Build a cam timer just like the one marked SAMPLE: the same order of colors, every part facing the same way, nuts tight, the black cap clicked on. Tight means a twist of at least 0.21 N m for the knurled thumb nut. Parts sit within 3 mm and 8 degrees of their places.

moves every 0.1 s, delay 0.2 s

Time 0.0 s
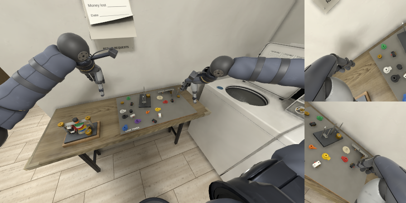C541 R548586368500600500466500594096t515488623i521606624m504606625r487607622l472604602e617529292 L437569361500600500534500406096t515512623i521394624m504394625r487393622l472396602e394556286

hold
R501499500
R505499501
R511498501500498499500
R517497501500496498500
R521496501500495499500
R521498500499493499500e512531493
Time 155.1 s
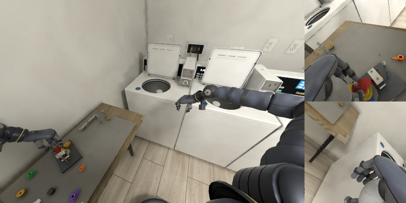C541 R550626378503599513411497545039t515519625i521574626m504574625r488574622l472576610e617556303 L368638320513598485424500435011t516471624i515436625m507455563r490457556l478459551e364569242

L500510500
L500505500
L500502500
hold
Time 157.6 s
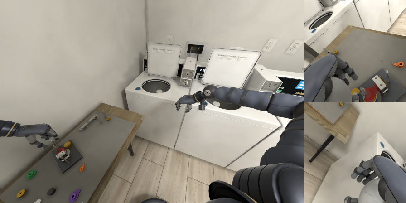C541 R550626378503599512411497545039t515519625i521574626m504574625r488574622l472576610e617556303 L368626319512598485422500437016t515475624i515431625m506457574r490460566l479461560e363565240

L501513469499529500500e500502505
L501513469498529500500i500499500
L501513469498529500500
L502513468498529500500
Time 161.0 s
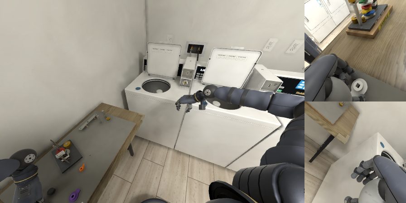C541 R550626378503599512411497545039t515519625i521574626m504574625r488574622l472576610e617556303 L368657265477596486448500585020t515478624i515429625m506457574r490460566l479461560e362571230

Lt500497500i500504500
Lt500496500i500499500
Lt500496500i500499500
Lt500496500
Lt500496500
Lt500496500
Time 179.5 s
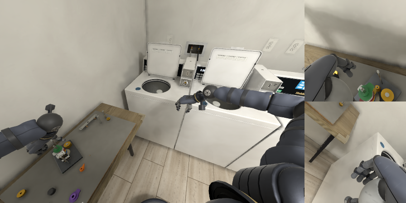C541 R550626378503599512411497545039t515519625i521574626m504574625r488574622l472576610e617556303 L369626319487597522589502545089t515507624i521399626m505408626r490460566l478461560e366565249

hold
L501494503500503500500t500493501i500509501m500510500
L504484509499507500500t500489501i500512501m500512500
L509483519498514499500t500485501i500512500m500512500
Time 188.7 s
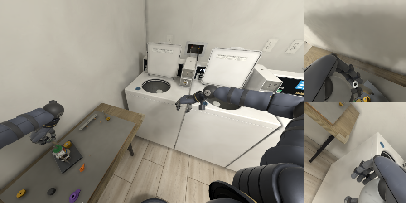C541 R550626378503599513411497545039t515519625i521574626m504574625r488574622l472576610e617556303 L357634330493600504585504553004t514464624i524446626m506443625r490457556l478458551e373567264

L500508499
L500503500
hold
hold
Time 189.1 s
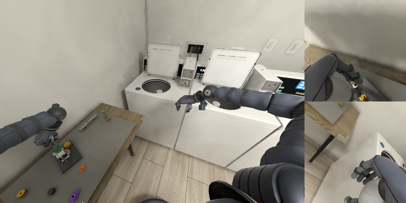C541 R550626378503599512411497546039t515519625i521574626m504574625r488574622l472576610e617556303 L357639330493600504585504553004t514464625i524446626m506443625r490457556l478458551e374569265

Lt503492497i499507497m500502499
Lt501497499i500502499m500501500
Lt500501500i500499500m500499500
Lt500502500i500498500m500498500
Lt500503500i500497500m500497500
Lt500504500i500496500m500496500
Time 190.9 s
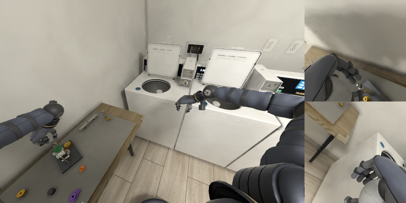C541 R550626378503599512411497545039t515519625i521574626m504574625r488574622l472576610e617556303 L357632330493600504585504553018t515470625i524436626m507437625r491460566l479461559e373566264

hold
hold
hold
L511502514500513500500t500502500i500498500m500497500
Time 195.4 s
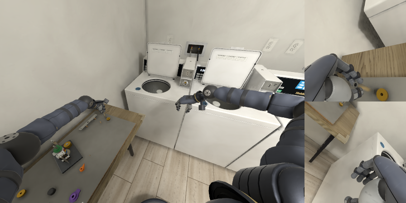C541 R550627378503599512411497545039t515519625i521574626m504574625r488574622l472576610e617556303 L404643391500600503517503402006t515465625i524445626m506442626r491460566l479461559e401575289

Lm500505498r500500497
L500499499t501489496i498507497r499500497l500500498
L500496499l500500498
L499492500r500500497l500500498
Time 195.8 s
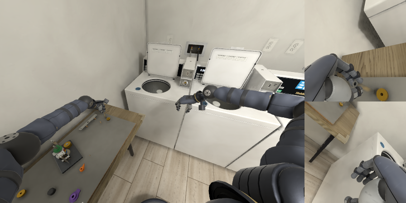C541 R550627378503599512411497545039t515519625i521574626m504574625r488574622l472576610e617556303 L404643391500600503517503402004t515462624i524444626m506442625r491460562l479460556e401575289

L500486500
L500479500i499507498r500499497l500499498
L499474496500502500500e487483494
L497473488500505500500e478481488
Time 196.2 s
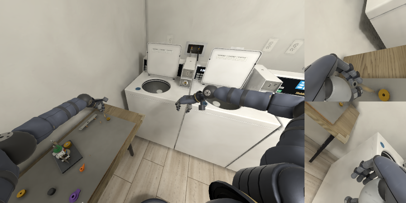C541 R550627378503599512411497545039t515519625i521574626m504574625r488574622l472576610e617556303 L404638391500600503517503402004t515462624i524444625m506442625r490460559l479460554e399573288

L494477476500510500500r500499499l500499498
L490485461500515499500
L488489453500518499500
L487490450500520500500r499499499
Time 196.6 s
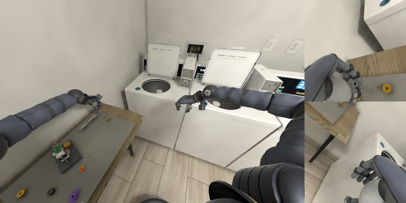C541 R550626378503599512411497545039t515519625i521574626m504574625r488574622l472576610e617556303 L402627384499600503506503400004t515462624i524445626m506442625r490458557l478459551e389566282

L488491450499521500500
L489492451499521499500e474498458
L489491452499520499500e478496458
L488490451499520499500
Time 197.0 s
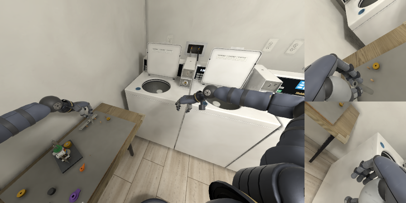C541 R551626378503599512411497545039t515519625i521574626m504574625r488574622l472576610e617556303 L396623362500600503476503403004t515462624i524445626m506442625r490458556l478458551e373565263

L488491451500521499500
L487491451500521499500
L488491451499520500500
L488491451499520500500
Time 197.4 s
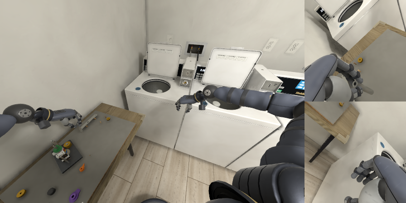C541 R550626378503599512411497545039t515519625i521574626m504574625r488574622l472576610e617556303 L391619340502600504448504415004t515462624i524445626m506442625r489458556l478458551e364564244

L488492452499520499500
L489492455499519499500
L490493461499517500500
L492495469499513500500e499494482
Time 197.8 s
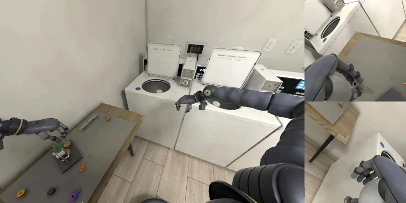C541 R550626378503599512411497545039t515519625i521574626m504574625r488574622l472576610e617556303 L386615319502600503425504434004t515462624i524445626m506442625r489458556l478458551e360564227

L495497480499509499500
L498498492
hold
hold
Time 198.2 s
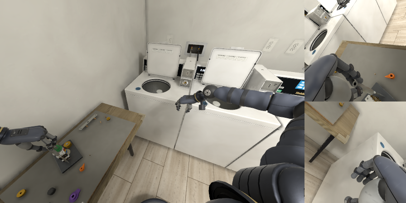C541 R550626378503599513411497545039t515519625i521574626m504574625r488574622l472576610e617556303 L383613308503600502415504448004t515462624i524445626m506442625r489458556l478458551e360562219

hold
L500502499501500499500
L500503499502500497500
L500505499
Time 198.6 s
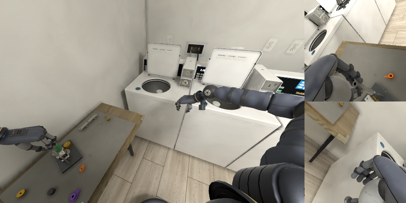C541 R550626378503599512411497545039t515519625i521574626m504574625r488574622l472576610e617556303 L383613307503600502415504448004t515462624i524445626m506442625r489458556l478458551e360562219

L499507500t501490497i498507497
L500507500
L500506500
L500504500
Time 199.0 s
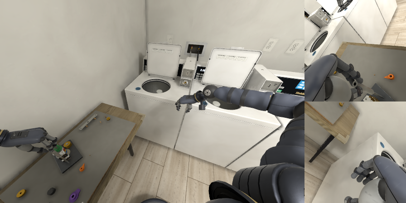C541 R551626378503599513411497545039t515519625i521574626m504574625r488574622l472576610e617556303 L383615307506600503415507448004t515463624i524445626m506442625r489458556l478458551e360562218

hold
hold
hold
L500507500
L500514500
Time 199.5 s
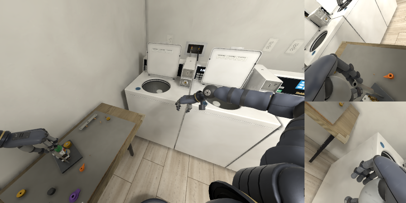C541 R550626378503599512411497545039t515519625i521574626m504574625r488574622l472576610e617556303 L383617307506600503415507448004t514463624i524445625m506442625r489458556l478458551e360563218

L500518500
L500519500
L500520499
L500520499
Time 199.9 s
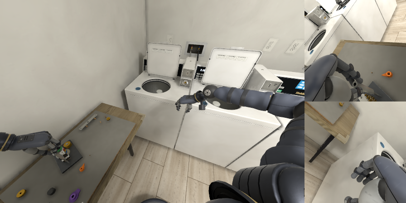C541 R550626378503599512411497545039t515519625i521574626m504574625r488574622l472576610e617556303 L383623307506600503415507448004t514463624i524445625m506442625r489458556l478458551e360564219

L500520500
L500520500
L500519500
L500517500
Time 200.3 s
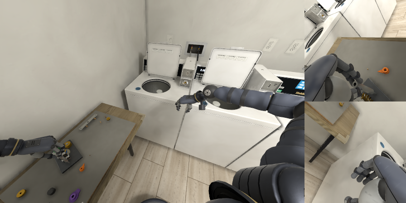C541 R550626378503599513411497545039t515519625i521574626m504574625r488574622l472576610e617556303 L383632307506600503415507448004t514463624i524445625m506442625r489458556l478458551e360567220

L500512500
L500508500
hold
hold
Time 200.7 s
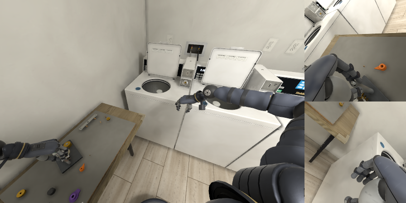C541 R550626378503599512411497545039t515519625i521574626m504574625r488574622l472576610e617556303 L383639307506600503415507448004t514463624i524445625m506442625r489458556l478458551e361569221

hold
Lt501494498i499503499m500503499
Lt500499500i500501500m500501500
Lt500502500i500499500m500498500
Lt500503500i500497500m500497500
Lt500504500i500496500m500496500
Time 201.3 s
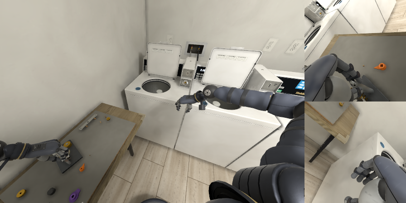C541 R550626378503599512411497545039t515519625i521574626m504574625r488574622l472576610e617556303 L383639307506600503415507448005t514464624i524444626m506442625r489458556l478458551e361570221

Lt500505500i500493500m500495500r500501502l500501501
Li500495500m500498500r501503503l501502505
Lt501502500r500501506l500501504
Lr500501504l501502504
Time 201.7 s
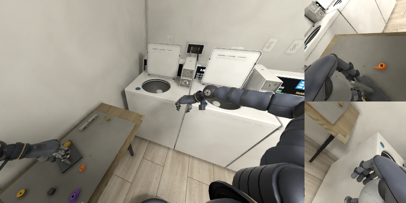C541 R550626378503599512411497545039t515519625i521574626m504574625r488574622l472576610e617556303 L383639307506600503415507448015t514468625i524439626m506437625r489458557l478459551e361570221

Ll501501504
L500498500r500500502l501500504
L500494500r500500502e499494500
L500487500r500500502
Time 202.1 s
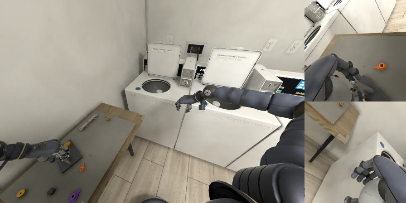C541 R550626378503599512411497545039t515519625i521574626m504574625r488574622l472576610e617556303 L383639307506600503415507448018t515470624i524437626m506437625r490460562l479461557e361570221

L500478500r500500502l500500501
L500474499r500500502
L500475499
L501483500
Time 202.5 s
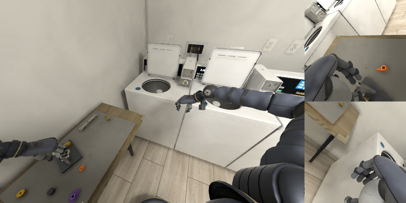C541 R550626378503599512411497545039t515519625i521574626m504574625r488574622l472576610e617556303 L383634307506600503415507448018t515470624i524437626m506437625r490460565l479461559e360567220

hold
L499499500
L499500500
hold
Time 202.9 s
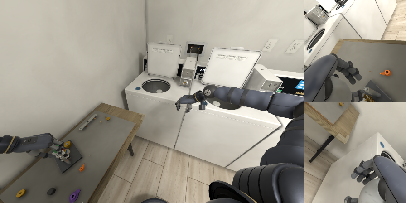C541 R550626378503599513411497545039t515519625i521574626m504574625r488574622l472576610e617556303 L383626307506600503415507448018t515470624i524437626m506437625r490460566l479461560e360565219

L500492500
L500478500
L500477500
L501488499
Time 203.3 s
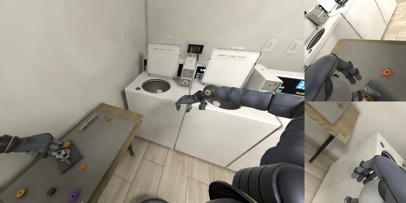C541 R551626378503599512411497545039t515519625i521574626m504574625r488574622l472576610e617556303 L383625307506600503415507448018t515470624i524437626m506437625r490460566l479461560e360565219

hold
hold
hold
B500500502
